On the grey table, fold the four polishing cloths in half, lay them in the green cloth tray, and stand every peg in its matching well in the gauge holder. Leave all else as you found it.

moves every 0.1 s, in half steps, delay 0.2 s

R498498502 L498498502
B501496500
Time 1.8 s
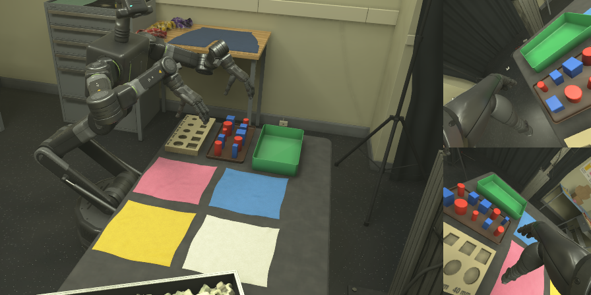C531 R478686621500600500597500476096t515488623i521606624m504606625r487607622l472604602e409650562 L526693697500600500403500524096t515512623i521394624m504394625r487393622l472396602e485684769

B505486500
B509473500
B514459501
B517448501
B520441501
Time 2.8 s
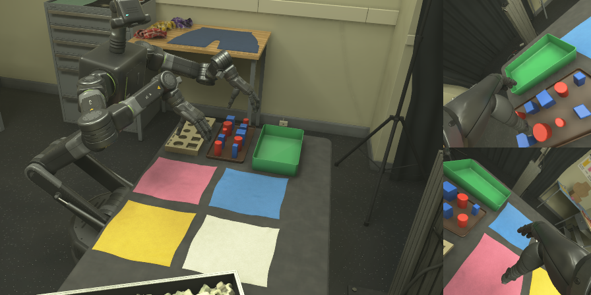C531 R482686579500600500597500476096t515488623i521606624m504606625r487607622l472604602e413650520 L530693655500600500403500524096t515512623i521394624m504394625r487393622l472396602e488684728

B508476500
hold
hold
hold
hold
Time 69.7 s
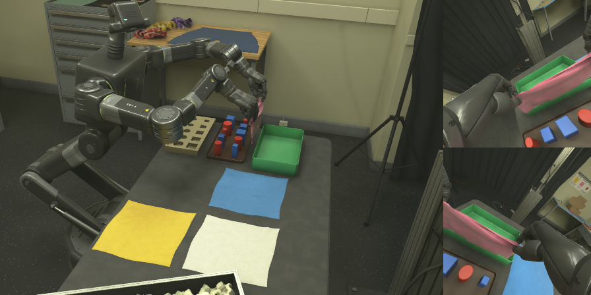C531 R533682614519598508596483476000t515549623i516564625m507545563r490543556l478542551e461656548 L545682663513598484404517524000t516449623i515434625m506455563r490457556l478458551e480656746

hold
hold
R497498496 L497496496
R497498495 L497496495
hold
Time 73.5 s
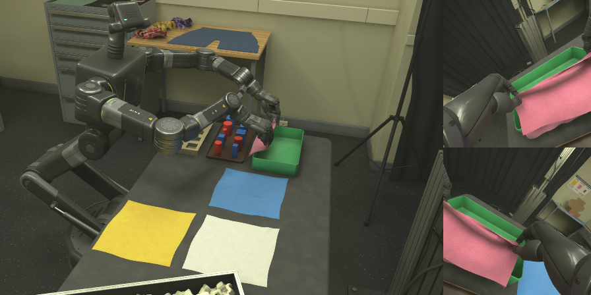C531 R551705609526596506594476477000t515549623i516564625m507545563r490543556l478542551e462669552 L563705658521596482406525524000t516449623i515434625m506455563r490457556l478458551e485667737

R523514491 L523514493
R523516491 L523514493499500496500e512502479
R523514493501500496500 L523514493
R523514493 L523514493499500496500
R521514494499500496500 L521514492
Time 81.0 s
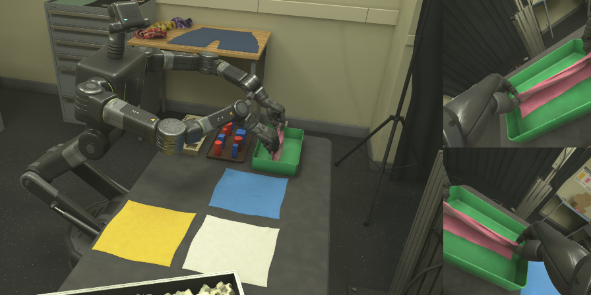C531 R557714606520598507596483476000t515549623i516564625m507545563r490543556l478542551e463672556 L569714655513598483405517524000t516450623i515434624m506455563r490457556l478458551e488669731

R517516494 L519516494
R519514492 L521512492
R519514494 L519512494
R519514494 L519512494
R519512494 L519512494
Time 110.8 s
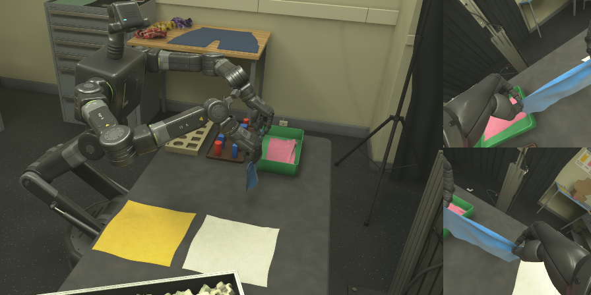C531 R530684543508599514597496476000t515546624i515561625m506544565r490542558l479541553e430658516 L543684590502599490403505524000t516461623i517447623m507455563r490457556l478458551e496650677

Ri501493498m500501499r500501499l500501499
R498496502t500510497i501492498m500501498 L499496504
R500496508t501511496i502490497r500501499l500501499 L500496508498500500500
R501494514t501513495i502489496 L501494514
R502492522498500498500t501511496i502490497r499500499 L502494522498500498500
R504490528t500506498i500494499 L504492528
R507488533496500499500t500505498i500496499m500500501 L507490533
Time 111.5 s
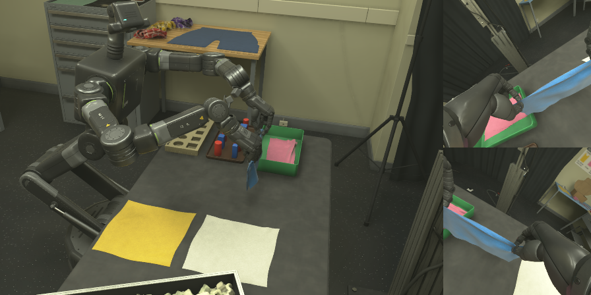C531 R530684545508599514597496476000t516547624i516561625m506545563r490543556l478542551e431658516 L544684592503599489403505524000t516461623i517447623m507455563r490457556l478458551e496650679

R508488539r500500501l501499501 L508488539498502500500
R509488545496502499500m500500502 L509488545496502499500
R509488553i500495499 L510490551
R512488557497500496500l500500501 L511490555
R512490557498500498500e529490523 L512492557e502498549
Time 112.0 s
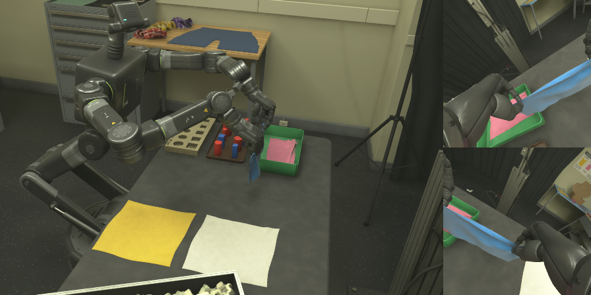C531 R533682555509599511597494475000t516546624i516561625m506545565r490543557l479541552e437657520 L547681602504599487403507525000t516461623i517447623m507455563r490457556l478458551e498651689

R512494557498500498500r500499501 L512496557498500498500e500498551
R512494557 L512498559
R512498559 L512498559
R512498559500500498500 L512498559
R512498561 L512498561
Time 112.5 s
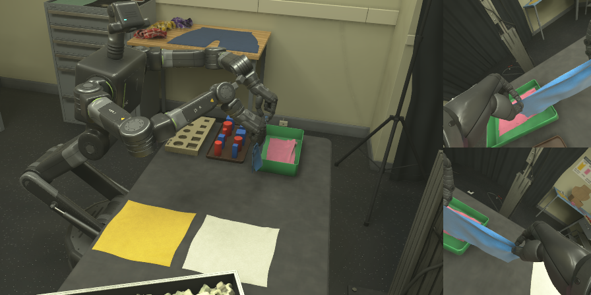C531 R536681569510599510597493475000t516546624i515561625m506545565r490542558l478541553e444655526 L550681616504599485403508524000t516461623i517447623m507455563r490457556l478458551e497652703

R512498561 L512498561
R514498560 L512498561500500498500
R512498561 L512500561
R512498559500500498500 L512500561
R512500557e528492537 L512500559e488500541
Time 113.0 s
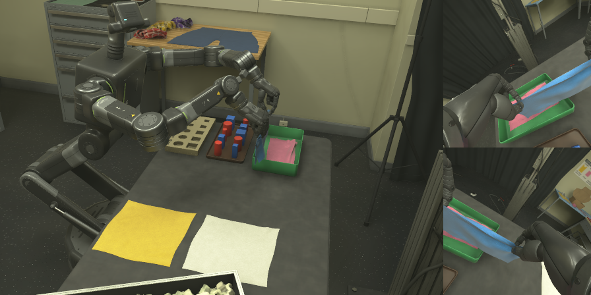C531 R540681584511599510597492475000t516546624i515561625m506545565r490542558l478541553e453655535 L554681631505599485403509524000t516461623i517447623m507455563r490457556l478458551e495654715

R511502555 L512500557e488498539
R511500555 L513500554
R510500551 L511502553
R510502549 L510502551
R510506547 L510504547
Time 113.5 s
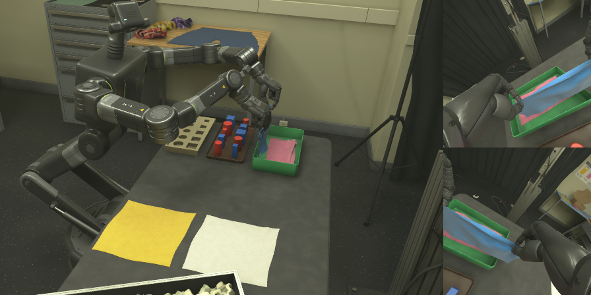C531 R544682598511599509597491476000t516546624i515561625m506545565r490542558l478541553e459653544 L557682645505599485403509525000t516461623i517447623m507455563r490457556l478458551e492654725

R509512543 L509510543
R508526537 L508526539
R504538530 L506538529
R501542514 L503542516
R499536504 L499536504
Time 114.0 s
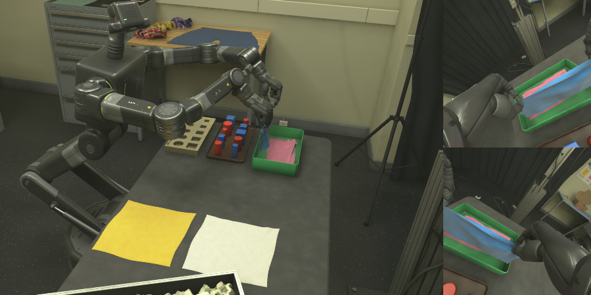C531 R546687609511599509597491476000t516546624i515561625m506545565r490542558l478541553e464656552 L560687656505599485403509525000t516461623i517447623m507455563r490457556l478458551e489658732

R498532498e500514500 L496530499
R497526496e500510498 L496526499e498506502
R498520498 L498520498
R498514498 L500512498
R498506498 L498506498
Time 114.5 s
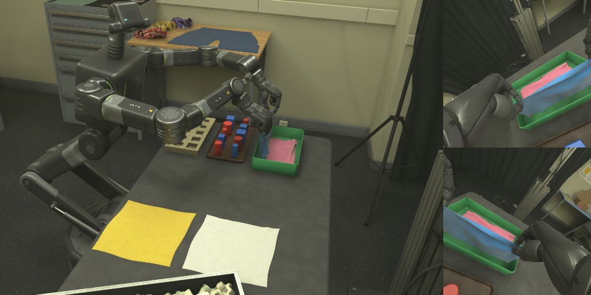C531 R547696610511599509597491476000t516546624i515561625m506545565r490542558l478541553e463660552 L560696656505599485403509525000t516461623i517447623m507455563r490457556l478458551e488660734

L498500498
hold
R498498498
hold
hold
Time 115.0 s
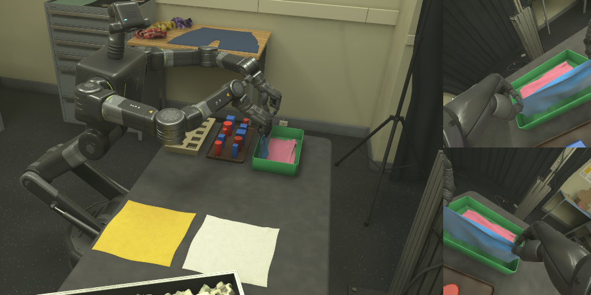C531 R547696610511599509597491476000t516546624i515561625m506545565r490542558l478541553e463660552 L560697656505599485403509525000t516461623i517447623m507455563r490457556l478458551e488661734

hold
R497498495 L497496496
hold
hold
hold
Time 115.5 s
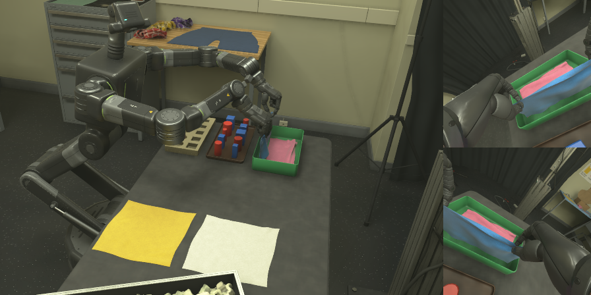C531 R547696609511599509597491476000t516546624i515561625m506545565r490542558l478541553e463661552 L560696656505599485403509525000t516461623i517447623m507455563r490457556l478458551e488661733

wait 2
R496498499 L496500499
R494502499 L494502499
R492506500 L492506500502500498500
R492508500 L492508500
R494510499 L494510499
R494514499 L494512499
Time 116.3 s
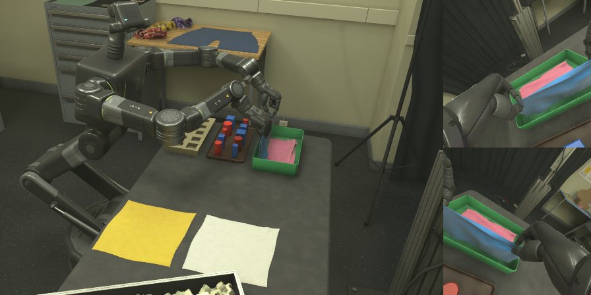C531 R546698609511599509597491476000t516546624i515561625m506545565r490542558l478541553e463661552 L560698656506599486404509525000t516461623i517447623m507455563r490457556l478458551e488662734

R498516498 L498514498
R502516498500500498500 L502516498
R509516496 L509516496
R515518495499500496500 L515518495502500498500
R517516492 L517518494499500496500
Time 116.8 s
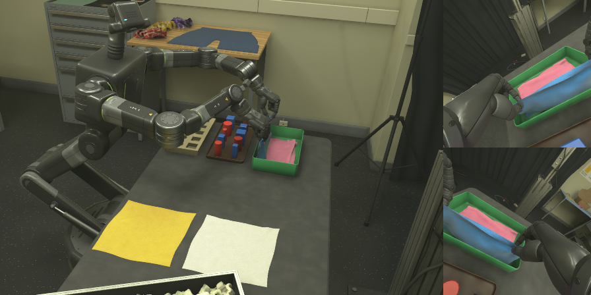C531 R546702609512599509597491476000t516546624i515561625m506545565r490542558l478541553e463664552 L560702656506599486404509525000t516461623i517447623m507455563r490457556l478458551e488664734

R517516492499500496500 L515516495499500496500
R515514495 L516512497499498496500
R515514495499500496500 L518512496499500496500
R517512494 L517514494499500496500
R519512492499500496500 L519512494
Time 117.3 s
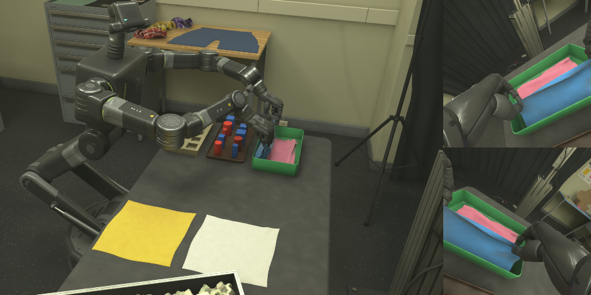C531 R551706608514599509596488476000t516546624i515561625m506545565r490542558l478541553e463666554 L565706655509599485404512524000t516461623i517447623m507455563r490457556l478458551e489666731

R519512492 L519510494
R517514492499500496500 L517510494499500496500
R517514492t500506498i501495498e504502511 L517512494
R517512494 L517512494
R519508494 L519512494
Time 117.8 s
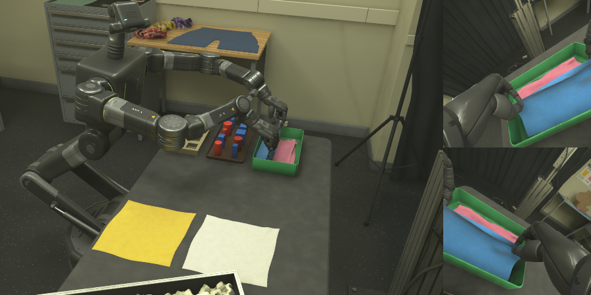C531 R556710607517598508596486476000t516546624i515561625m506545565r490542558l478541553e464668556 L570710653511598485404514524000t516461623i517447623m507455563r490457556l478458551e490668727

R519512492r500501499 L519512494500500498500
R519512492502500498500 L519512494
R517512492 L517512494
R517512492 L517510494
R519510494500502498500 L519510494
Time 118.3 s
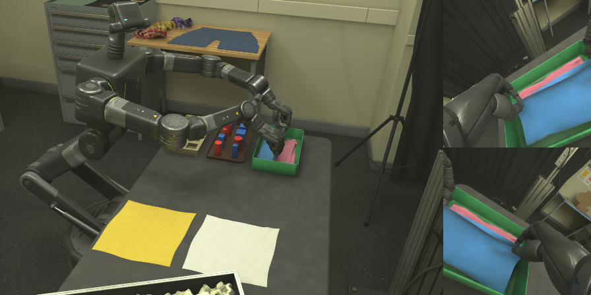C531 R562714605517598508596485476000t516547624i516562625m506545565r490543558l478541553e465669559 L576714652511598484404515524000t516461623i517447623m507455563r490457556l478458551e492670723

R519510494 L519510494500500498500
R519510494500500498500 L520510496e507500476
R517510492500500498500 L517508494499500496500
R517510492 L517506494
R515510493500500498500 L515508495
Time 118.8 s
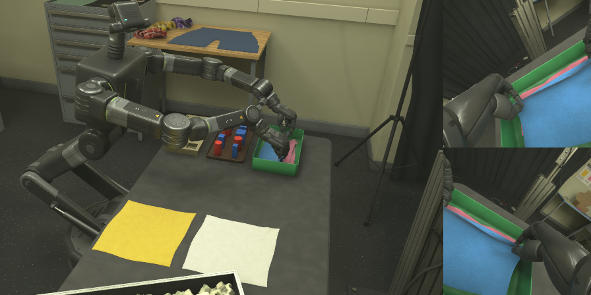C531 R567717604518598508596484476000t516547624i516562625m506545565r490543558l478541553e466670564 L581718651512598484404516524000t516461623i517447623m507455563r490457556l478458551e493671718

R513506495 L513506495
R509504496500500498500 L509504496
R507502496 L507502496500498498500
R505500497500500498500 L505500497
R504498497 L504500499
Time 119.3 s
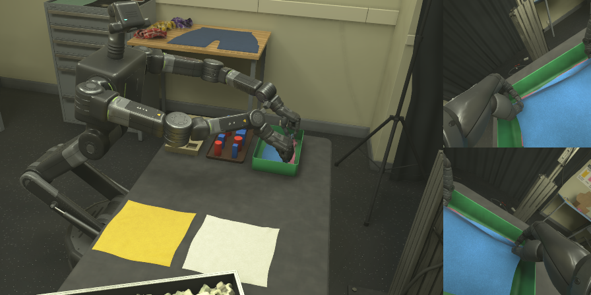C531 R571720603519598507596483476000t516547624i516562625m506545565r490543558l478541553e467671569 L585720650513598484404517524000t516461623i517447623m507455563r490457556l478458551e494672714

hold
R497498496 L500498498
L498498498
hold
hold
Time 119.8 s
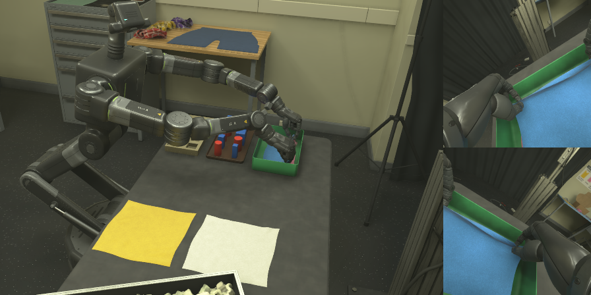C531 R572720603520598508596483476000t516547624i516562625m506545565r490543558l478541553e468671569 L586720649514598484404518524000t516461623i517447623m507455563r490457556l478458551e494672713

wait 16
R498498498
R500496498t500501499i500497499m500499501r500499501l501499501 L500496498t500494498i501505498m500500501r500500501
R502496498t500489501i500504500m500500502r500498504l500500502 L502494498t500505501i500494501m500500504r500500503l500501501
R502494498t499477501i499511501m500499504r500500504l501498504 L504494497t499516502i498483502m499502509r500502507l501502505
R502494498t499475500i499512501m500497505r500499503l501498506 L504492497t499520502i498480502m499501506r500502508l501502508
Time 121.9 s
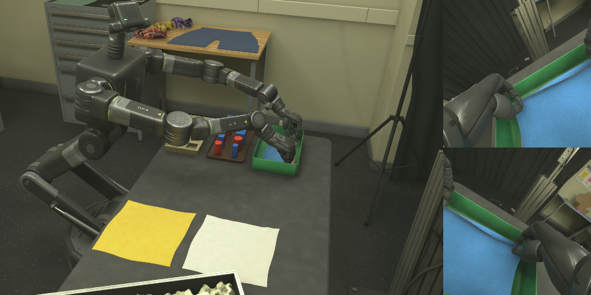C531 R573720602520598507595483476000t516541624i516564625m506544567r490541560l478541554e468671570 L586720649514598484404518524000t516463623i517443624m507455565r490457558l478459552e494672712

R504490499m500498505r500500502 L503490495i499486501
R504488499r500500502l500500502 L504486497m500500502r500501503
R504486499m500500502r500500502 L504484497t500502500i500497500m500500502
R502484498m500501502r500500502 L504482497m500500502
R500480498 L502480498i499498500m500500502
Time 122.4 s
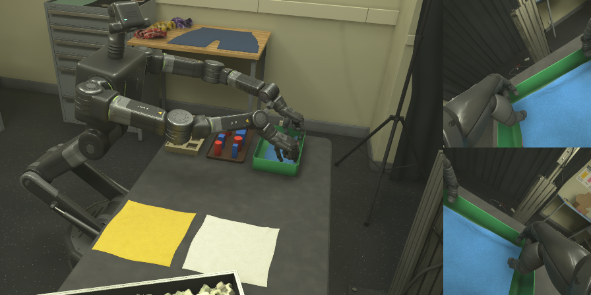C531 R574719602520598507596483476023t515519624i515574626m506542572r490541564l479539559e468670572 L588718649514598484404518524024t515481625i515427626m506456572r490460566l479461559e495671711

R500478498r500499501 L500478498m500500502
R498474498m500501501r500499501 L498476498m500500502
R498472498 L498474498
R498472498 L498474498i500501500
R498476498 L498474498
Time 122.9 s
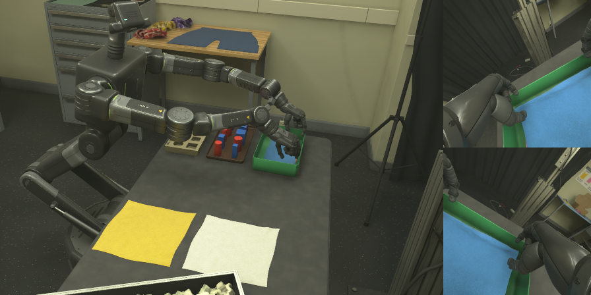C531 R575713602520598507595483476025t515519624i515574626m506543574r490540566l479539559e469668572 L588714649514598484404518524025t515481625i515424626m506457574r490460566l479461559e495669710

R496478499 L496476499
R493478497 L494478499
R491478498 L491478498
R491480496 L491480498
R489480496e500486492 L489480498500500502500
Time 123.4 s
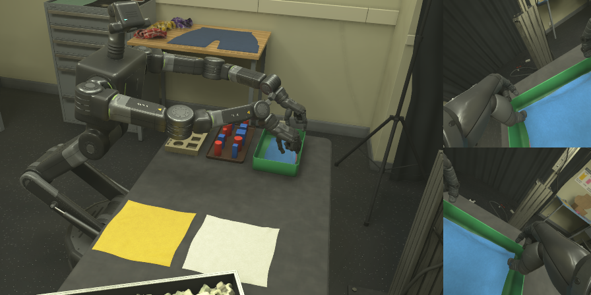C531 R574708602520598507595483476025t515519624i515574626m506543574r490540566l479539559e469665570 L588708649514598484404518524025t515481625i515425626m506457574r490460566l479461559e495667711

R487482495500500502500e500486490 L485480499
R485482495 L483480497502500502500
R483482495501500504500 L481482496502500502500
R480480494 L479482496501502504500e501486506
R480482492501500504500 L477482497
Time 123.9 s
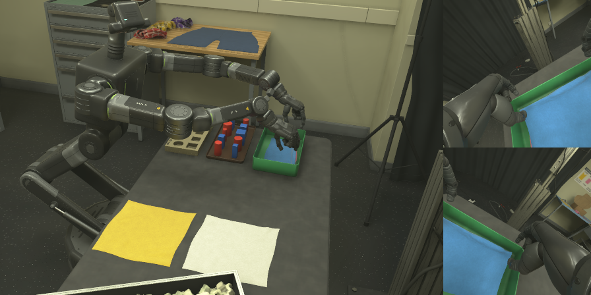C531 R572704601518598508596484476025t515519624i515574626m506543574r490540566l479539559e468663566 L585704648513598485404516524025t515481625i515425626m506457574r490460566l479461559e495665713

R478486492 L477484497501500504500
R479486496503500504500 L476486495
R480488494 L479488496501500504500
R480488494 L479488498
R482490493500500502500 L481490496
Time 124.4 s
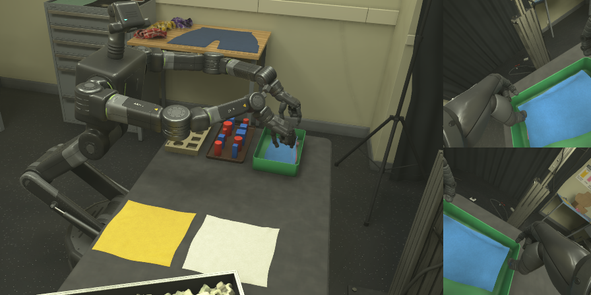C531 R567701600516598509596487476025t515519624i515574626m506543574r490540566l479539559e467662561 L580701648510598485404513524025t515481625i515425626m506457574r490460566l479461559e495662716

R483492495501500504500 L481490498502500502500
R485492497 L483492497
R487494495 L485494499500500502500
R491494496 L489496498500500502500
R493496497500500502500 L491496498
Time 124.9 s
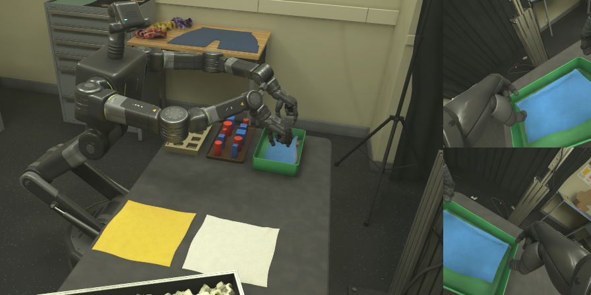C531 R563699599514599509596488475025t515519624i515574626m506543574r490540566l479539559e466661557 L576700647508599486404511524025t515481625i515425626m506457574r490460566l479461559e494662718

R494496499
L496496499
hold
hold
R498498498 B500497500
B500489500
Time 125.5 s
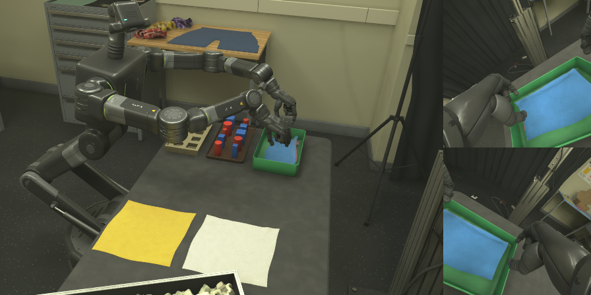C531 R563699598513599509596489475025t515519624i515574626m506543574r490540566l479539559e465661557 L575699647508599486404511524025t515481625i515425626m506457574r490460566l479461559e494662718

B500477500
B500464500
B499453500
B499444500
B499437500
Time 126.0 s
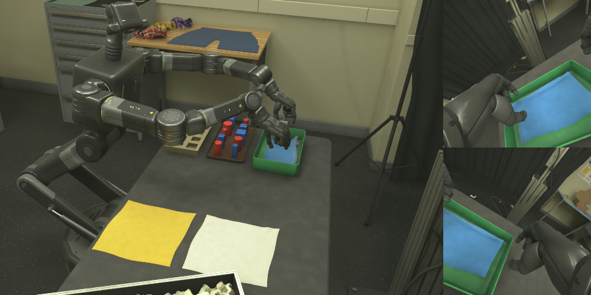C531 R560699586513599509596489475025t515519624i515574626m506543574r490540566l479539559e462661544 L572699634508599486404511524025t515481625i515425626m506457574r490460566l479461559e491661705

B500434500
B499432500
B499432500
B499435500
B500439500
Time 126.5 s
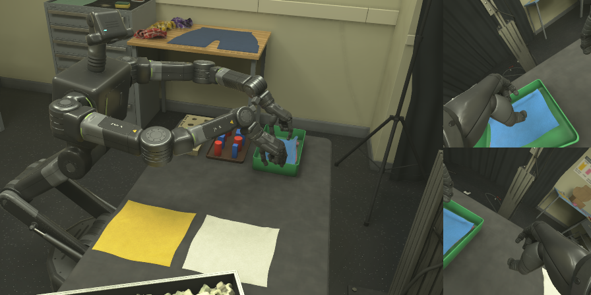C531 R551700553513599509596490475025t515519624i515574626m506543574r490540566l479539559e454661511 L563699601508599486404511524025t515481625i515425626m506457574r490460566l479461559e482662673

B500448500
B500457500
B500469500
B500481500
hold
